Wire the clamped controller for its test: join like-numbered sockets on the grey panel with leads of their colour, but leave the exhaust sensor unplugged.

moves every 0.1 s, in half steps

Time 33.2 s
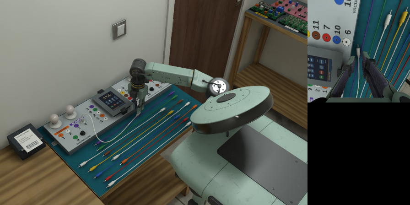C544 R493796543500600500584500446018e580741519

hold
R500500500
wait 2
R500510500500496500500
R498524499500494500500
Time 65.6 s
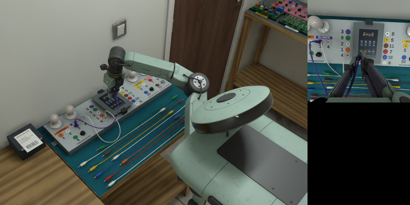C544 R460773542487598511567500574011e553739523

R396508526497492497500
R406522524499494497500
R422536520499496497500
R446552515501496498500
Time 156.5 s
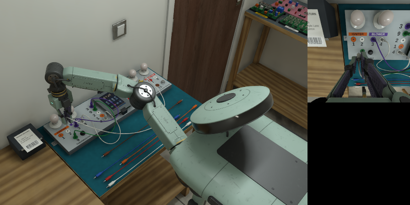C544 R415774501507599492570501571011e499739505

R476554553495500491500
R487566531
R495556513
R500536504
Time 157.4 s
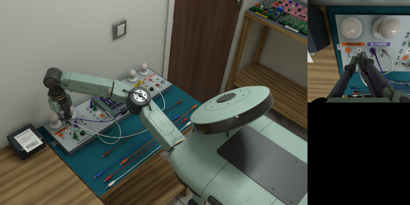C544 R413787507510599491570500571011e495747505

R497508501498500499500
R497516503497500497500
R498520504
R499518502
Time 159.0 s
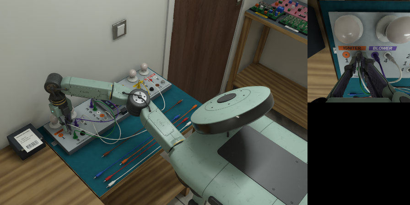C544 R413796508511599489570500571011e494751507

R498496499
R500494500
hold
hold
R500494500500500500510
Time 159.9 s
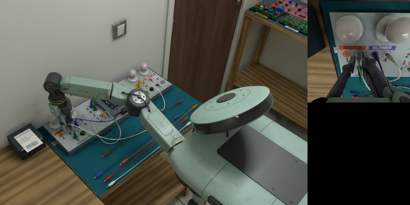C544 R413795508512599489570500571018e494751506

R500474500
R502450494
R508430490
R526424489502506501500
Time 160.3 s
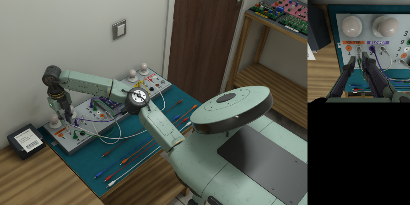C544 R413785507512599489570500571018e493746504

R552430489501520503500
R579454498501534503500
R593484511502546501500
R599504517502554501500
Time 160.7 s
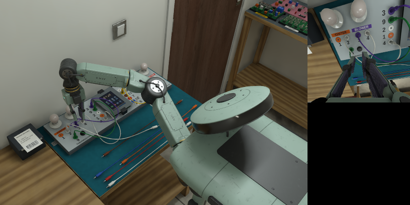C544 R428775507507599489585500553018e511739513

R603510519504558502500
R604508520504558502500
R605508518503560499500e622490525
R603510519503558499500e611512524
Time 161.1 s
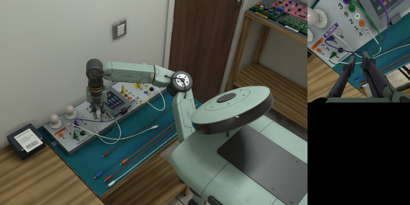C544 R453777511501600491600500508018e538735520

R604510521503558499500e612514516
R606510522503558499500
R604510520503558497500e608506495
R600508520503558497500e600518494
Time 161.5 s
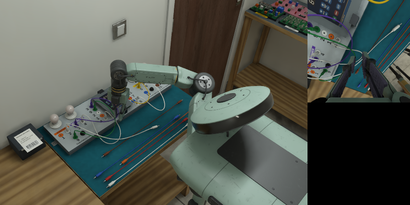C544 R475779515498600495594500466018e562736521

R603510523503560497500e602512484
R601508523503558497500
R602508521502556496500
R599514522502556494500
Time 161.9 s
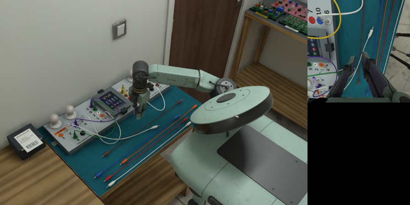C544 R497781520497600498571501430018e585737515

R595524522502552494500e582506458
R579540518502544496500e570528473
R557560513501532498500e553534483
R532562507501518498500e529526493
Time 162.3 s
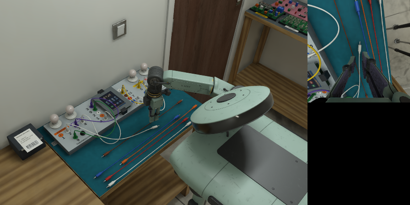C544 R512789523499600500549501413018e600741508

R512546503
R502526501501502498500
R500512500
R500504500
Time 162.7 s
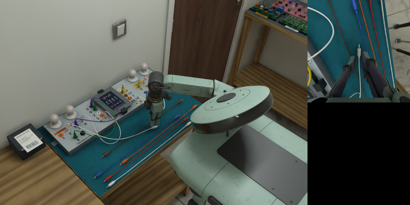C544 R513796523500600500546500411018e602744508

hold
hold
R501512498
R499524497
R499534497
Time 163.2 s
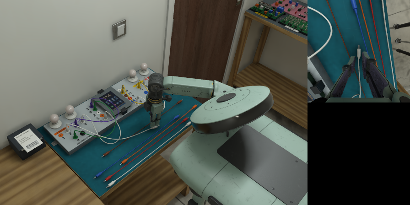C544 R513799523500600500546500411018e602745509

R498534499
R498528499
R498522499
R500514500
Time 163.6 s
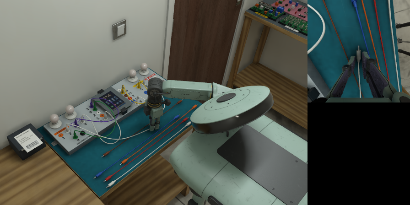C544 R513805523500600500546500411018e602747510

R500508500500500500492
R500504500
hold
hold
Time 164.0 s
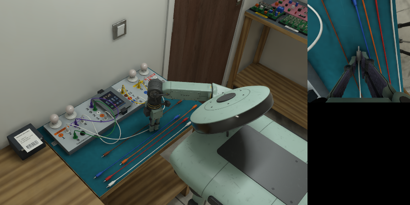C544 R513806523500600500546500411012e602747510

R500496500
R500482500
R500466500
R497446501497492501500
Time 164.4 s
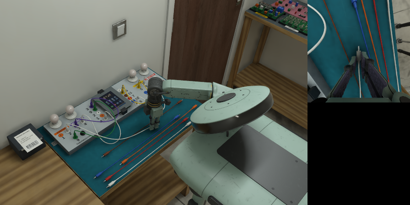C544 R513802523500600501546500411011e602746509

R493432501497482503500e494490500
R487438501496470505500e490502509
R483456499495458507500
R480476500493450506500
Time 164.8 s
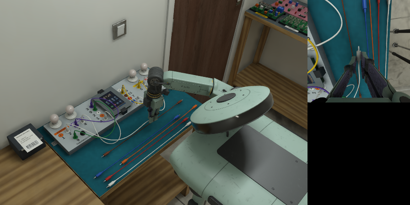C544 R510790523497600497564500423011e600745511

R479488504493446506500
R477492503493444506500
R478496502491444505500e474514520
R477496503490444504500e474500515
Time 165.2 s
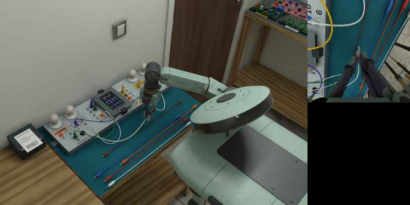C544 R506788523495599490590500456011e595750516

R479496504490446504500e469500517
R479494504490446502500e466488514
R476496505490444502500e462488514
R477494503491444501500e457488515
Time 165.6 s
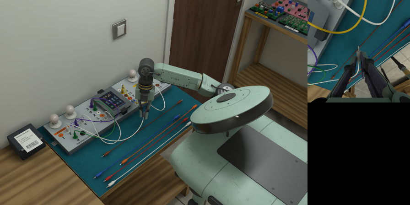C544 R501786524499598480600500495011e587748519

R477496503491444501500e453484513
R476494505490446498500
R478496506491446496500e442488515
R475498507493446497500e444482509
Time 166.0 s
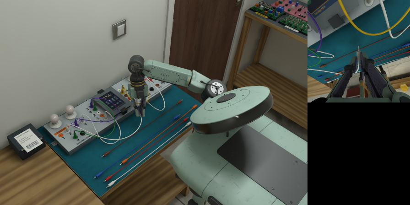C544 R496785525510596475593500536011e576746522

R473500508493444497500e439488511
R471508512493452495500e442492510
R470518516495462496500e446490506
R473528519497476497500e456500506
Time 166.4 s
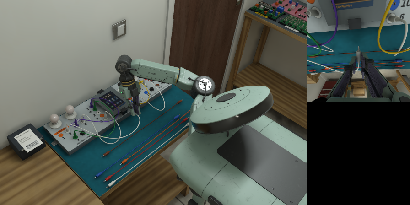C544 R490787528522594475575500567011e563743524

R474532520498486499500e464512509
R482526518500494500500
R488518512
R494508504
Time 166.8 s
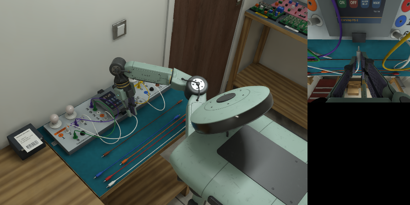C544 R485793532525594476570500571011e558746526

hold
hold
hold
hold
R492500508
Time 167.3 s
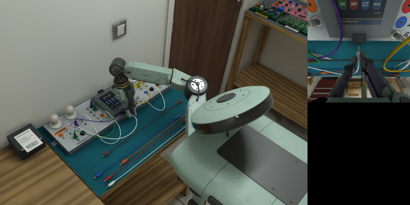C544 R485793532524594476570500571011e558746526

R488498512501500503500
R489494511506500507500
R492488508511500511500
R490486509514500512500
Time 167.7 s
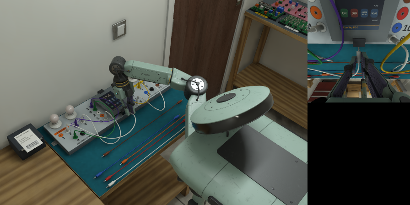C544 R483792534520596480570500571012e558745526

R490486509514500514497
R489490511514500514500
R489490511512500514500
R489494511512500512500
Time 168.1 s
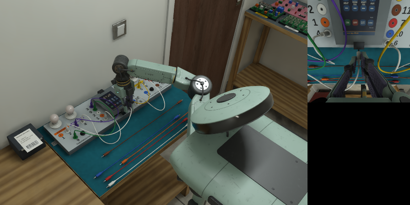C544 R481789536512599488570500571012e562743524

R490496509511500511500
R493498506507500509500
R496498505504500506494
R499486502503500503494
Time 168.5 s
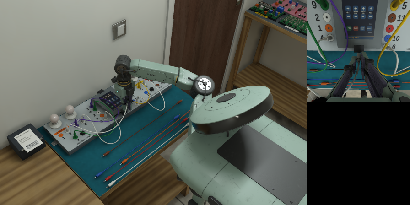C544 R480789537505600495570500571011e564743524

R500468500502500501494
R500440500
R494420500
R471422497498498499500
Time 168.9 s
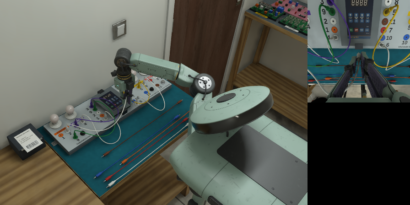C544 R479777537504600496570500571011e562738522

R444440494497496497500
R417468491498494495500
R401492487498492495500
R395502487497492497500
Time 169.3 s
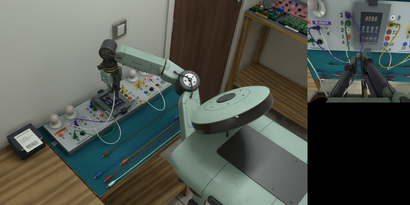C544 R463768536508599493567500574011e543734521

R392506488497492497500
R401518489499492497500
R416534489499494497500
R448556494
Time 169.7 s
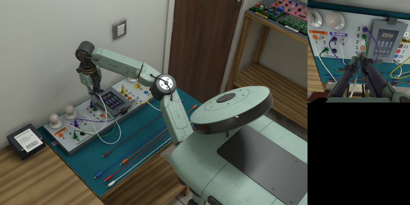C544 R442772533511599491563500578011e519738516

R478576500
R500580506
R509566510
R518538518
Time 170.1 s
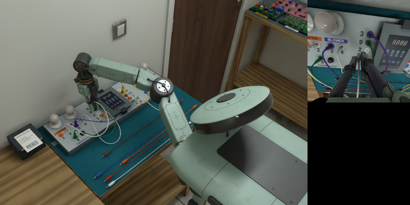C544 R440787534511599492563500578011e520744520

R524514525500498500500
R524504525
R516502518
R509500510
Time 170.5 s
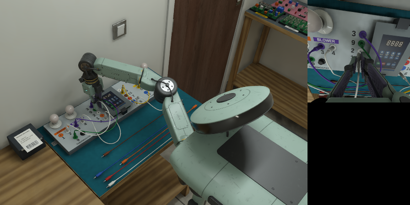C544 R444789538511599492562500578011e524745521

R505500504
hold
hold
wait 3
R500500500498500499500
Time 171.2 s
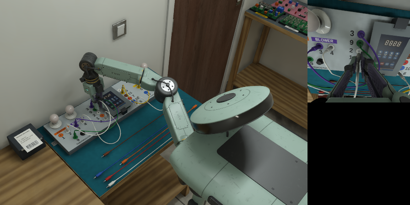C544 R445789539511599492562500578011e524745522

R500504500
R499510502499500497500
R499514502
R500514500
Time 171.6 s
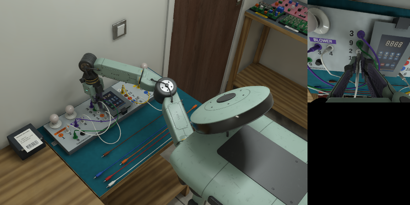C544 R445791539512599491562500578011e523746522

R500510500
R500508500
R500510500
R500514500
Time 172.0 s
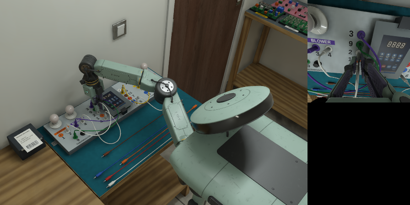C544 R445793539512599491562499578011e524747522

R500520500
R500528500
R500534500
R500532500
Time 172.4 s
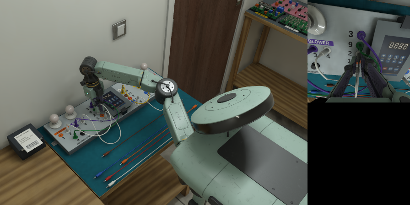C544 R445796539512599492562499578011e525748523

R500522500
R500510500
R500500500498500499500
R500496500
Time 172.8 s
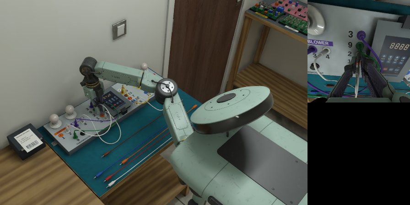C544 R445796539512599491562500578011e525748523

R500494500
hold
hold
R500494500500500500510
R500494500500500500507
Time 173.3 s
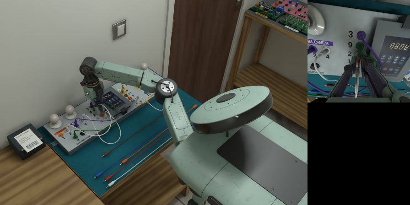C544 R445795539512599491562500578013e525748523

hold
hold
R500492500
R500472500
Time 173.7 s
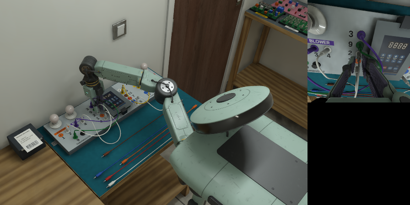C544 R445794539512599491562500578018e524748522

R503450497
R508430490
R528424486500508500500
R554430484502520501500
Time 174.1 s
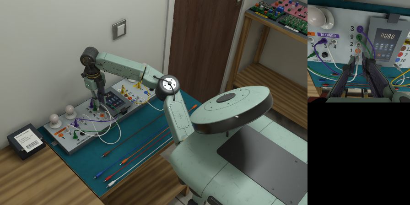C544 R449779537511599491565500576018e526741520

R582454491501534503500
R600484498501546503500
R611506505503556503500
R614512506504560502500
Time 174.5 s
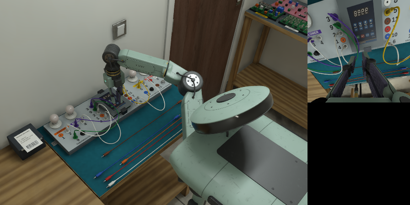C544 R471776537505599491588500548018e550735522

R611510505502558501500
R611510505502558501500e622506483
R611510505504556502500e614520482
R610510507504556500500e610514470
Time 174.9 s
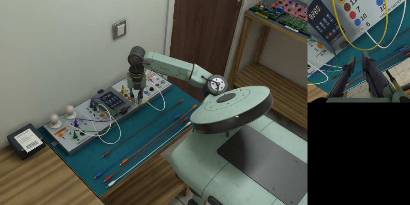C544 R495778538500600493600501507018e576736518

R612510507503558499500e604506459
R610510507503558499500e596522462
R612512507505558498500e594524457
R609510508503556497500e585510447
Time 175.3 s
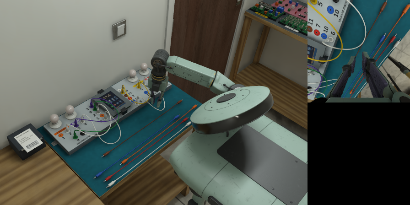C544 R519780539498600497594501465018e598740509

R607516508503556497500e578500437
R601526507503554497500e569504438
R586542507502544496500
R559558505502530496500
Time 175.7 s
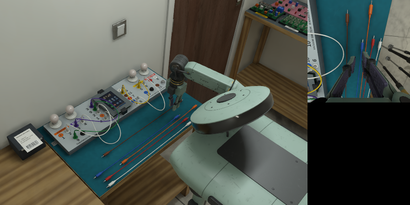C544 R539787541499600500575500434018e614741495

R533560503502518496500
R514546502501508498500
R504528500
R500514500
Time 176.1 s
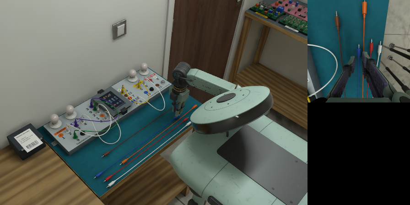C544 R542796541500600500571500430018e618745493

hold
hold
hold
R498510499
R499524497
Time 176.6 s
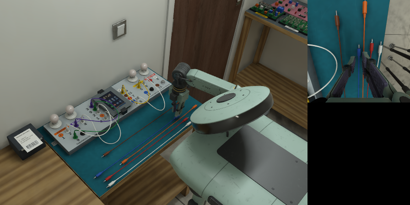C544 R541797541500600500571500430018e618745493

R499534497
R499536497
R498528499
R500520500
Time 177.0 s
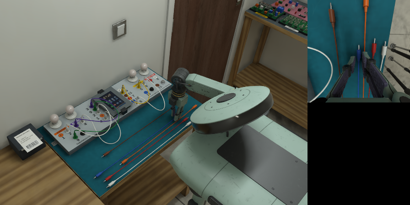C544 R541804540500600500571500430018e619748494

R500514500
R500508500500500500492
R500504500
hold
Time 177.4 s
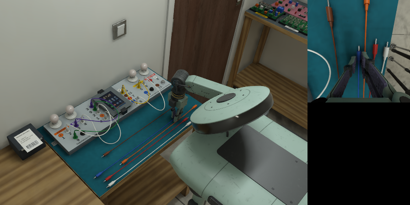C544 R541806540500600500571500430012e619749494

hold
R500498500
R500484500
R505466504499496502500
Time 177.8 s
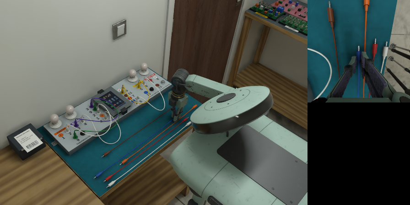C544 R541805540500600500571500430011e619748494

R516448518497484503500
R531442535494470504500
R542456550491456505500
R552476558490448504500
